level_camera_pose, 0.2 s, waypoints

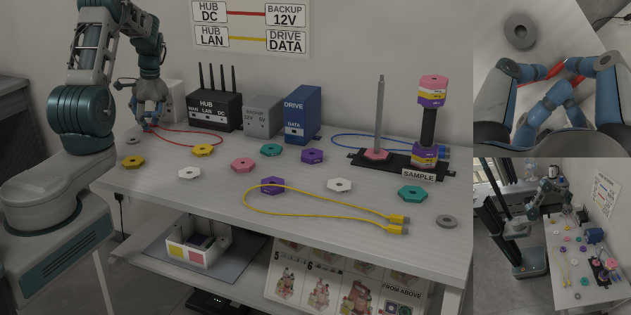R -316 606 1418, -15 99 7, 43 0 90, 25, tips 0 -22 158, 37 0 157, 0 22 158, 18 0 125. Base. Camera 1442, -3 47 88, 100 7 0
R421651604485599507543500590025t500500500i500500500m500500500r500500500 B500500500

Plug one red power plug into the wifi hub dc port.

Rm500500499
